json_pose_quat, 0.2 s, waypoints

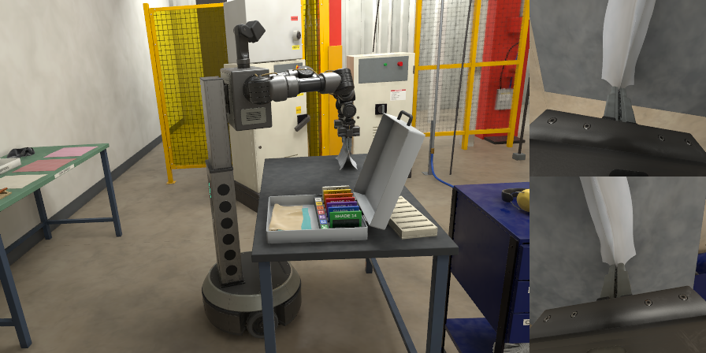R 570 -62 112, 0 0 -100, 95 -31 0, 2. L 634 134 111, 0 -1 -100, -95 31 0, 2. Base. Camera -327 -1988 662, 21 93 -31, 97 -24 -6
{"right": {"position": [0.570, -0.062, 0.112], "rotation": [0.001, -0.809, -0.587, -0.001], "gripper": 0.002}, "left": {"position": [0.634, 0.134, 0.111], "rotation": [0.002, 0.586, -0.810, 0.002], "gripper": 0.002}, "base": [0.000, 0.000, 0.000]}

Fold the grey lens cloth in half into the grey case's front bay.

{"right": {"position": [0.570, -0.062, 0.136], "rotation": [0.001, -0.809, -0.587, 0.001], "gripper": 0.001}, "left": {"position": [0.633, 0.134, 0.136], "rotation": [0.002, 0.586, -0.810, 0.001]}}
